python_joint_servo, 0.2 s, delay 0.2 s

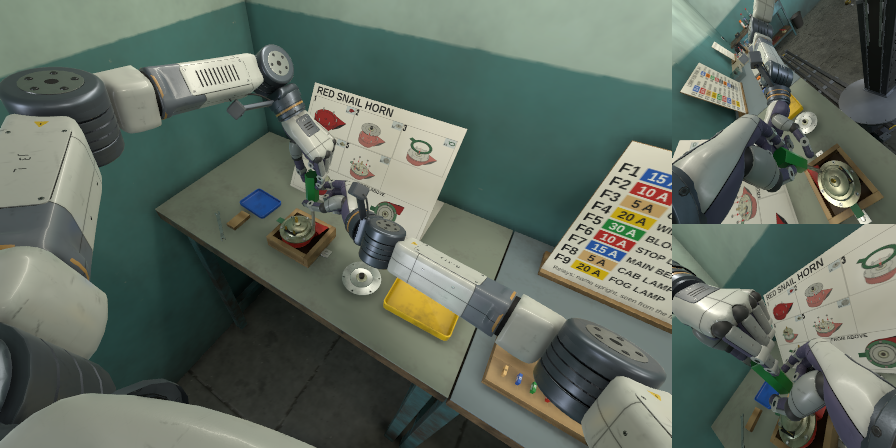R joints 57 -1 -84 70 -7 -22 146, 576 289 164, 0 95 -31, 100 0 0, 23, tips 15 20 124, 16 73 125, 6 44 74, -10 40 66, -22 39 59. L joints 94 49 -103 68 133 -81 -92, 575 291 206, 0 1 -100, 24 97 1, 11, tips 15 -28 124, 15 -64 126, 7 -45 63, -10 -43 56, -22 -42 51. Torso joints 776. Base. Head 24 48. Camera 122 32 645, 61 27 -74, 41 -91 0
right.servo_j([0.989, -0.026, -1.468, 1.225, -0.129, -0.379, 2.551])
right.gripper.move(0.023)
right.move_thumb(0.015, 0.020, 0.124)
right.move_index(0.016, 0.073, 0.125)
right.move_middle(0.006, 0.044, 0.074)
right.move_ring(-0.010, 0.040, 0.066)
right.move_little(-0.022, 0.039, 0.059)
left.servo_j([1.636, 0.850, -1.797, 1.182, 2.326, -1.413, -1.600])
left.gripper.move(0.011)
left.move_thumb(0.015, -0.028, 0.124)
left.move_index(0.015, -0.064, 0.126)
left.move_middle(0.007, -0.045, 0.063)
left.move_ring(-0.010, -0.043, 0.056)
left.move_little(-0.022, -0.042, 0.051)
torso.move(0.776)
base.move(0.000, 0.000, 0.000)
head.move(0.420, 0.838)

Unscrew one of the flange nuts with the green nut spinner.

right.servo_j([0.991, -0.029, -1.468, 1.218, -0.128, -0.374, 2.552])
right.move_index(0.015, 0.072, 0.125)
right.move_ring(-0.010, 0.041, 0.065)
right.move_little(-0.021, 0.039, 0.060)
left.servo_j([1.778, 1.068, -1.960, 1.581, 2.076, -0.830, -0.710])
left.gripper.move(0.000)
left.move_thumb(0.016, -0.042, 0.121)
left.move_index(0.017, -0.051, 0.122)
left.move_little(-0.022, -0.042, 0.050)
head.move(0.418, 0.837)
